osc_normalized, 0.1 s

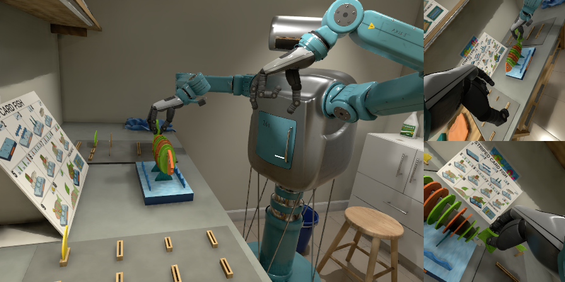R 561 -164 153, 20 -5 -98, 96 -19 21, 4, tips 15 37 124, 24 56 126, 7 56 126. L 451 267 316, 0 0 -100, -77 64 0, 44, tips 15 -6 121, 15 -87 122, 6 -44 74. Base. Camera 903 713 399, -53 -80 -28, -85 52 9

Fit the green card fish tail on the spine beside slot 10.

[0.000, -0.001, 0.002, 0.009, 0.047, 0.012, 1.00, 0.000, 0.000, 0.000, 0.000, 0.000, 0.000, 0.000, 0.000, 0.000, 0.000, 0.000, 0.000, 0.000, 0.000, 0.000, 0.08, 0.000, 0.000, 0.000, 0.000, 0.000, 0.000, 0.000, 0.000, 0.000, 0.000, 0.000, 0.000]
